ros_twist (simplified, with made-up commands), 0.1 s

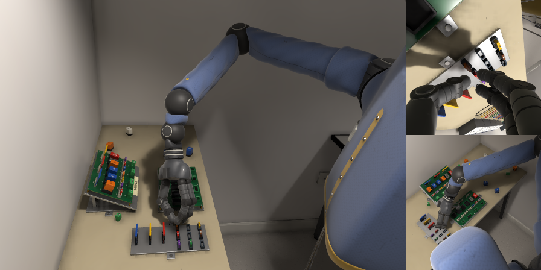R 583 55 59, -28 50 -82, -91 13 39, 9, tips 0 -16 177, 15 15 178, -15 15 178. Base. Camera 312 746 748, 25 -84 -47, -94 -32 7

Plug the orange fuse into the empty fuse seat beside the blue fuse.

twist: {linear: {x: -0.001, y: -0.003, z: 0.003}, angular: {x: 0.00, y: 0.00, z: 0.00}}
gripper: {position: 0.009}
thumb: {thumb_x: 0.000, thumb_y: 0.000, thumb_z: 0.000}
index: {index_x: 0.000, index_y: 0.000, index_z: 0.000}
middle: {middle_x: 0.000, middle_y: 0.000, middle_z: 0.000}
cmd_vel: {linear: {x: 0.000, y: 0.000}, angular: {z: 0.00}}
